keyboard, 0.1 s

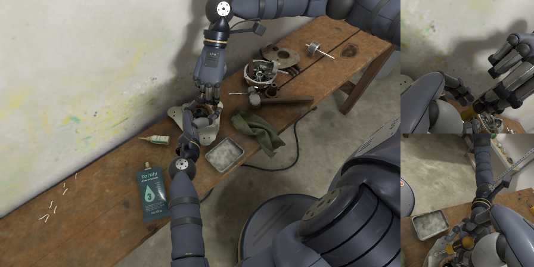R 23 591 492, 0 100 0, -25 0 -97, 14, tips 15 32 124, 24 61 125, 6 61 125, -10 42 56, -22 41 51. L 18 634 490, 77 7 64, 64 0 -77, 29, tips 15 -25 124, 24 -69 125, 6 -69 125, -10 -41 66, -22 -40 59. Base. Camera 783, -3 85 53, 100 3 0

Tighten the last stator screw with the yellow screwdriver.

R> d1 w1 e10 x14 L> little 1 1 1
